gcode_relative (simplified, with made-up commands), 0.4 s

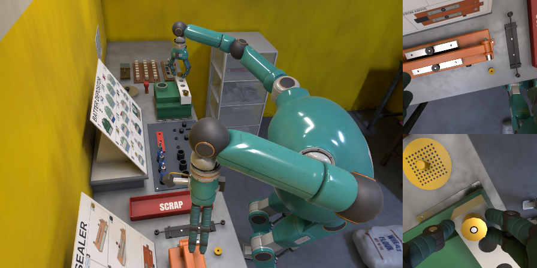R 574 -512 141, -1 -1 -100, -98 18 1, 33, tips 0 -26 145, 12 25 147, -12 24 146. L 394 464 301, 0 0 -100, 0 -100 0, 126, tips 0 75 145, 12 -74 147, -12 -74 147. Base. Camera 397 858 862, 2 -78 -63, -99 -8 7

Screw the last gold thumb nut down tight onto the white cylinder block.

T1 G91 G1 X0.0 Y0.0 Z0.0 A0.0 B0.0 C-0.8 S21.8
T1 M100 (thumb) 0.0 4.9 0.1
T1 M100 (index) 0.0 -7.5 -0.3
T1 M100 (middle) 0.0 -4.9 -0.1
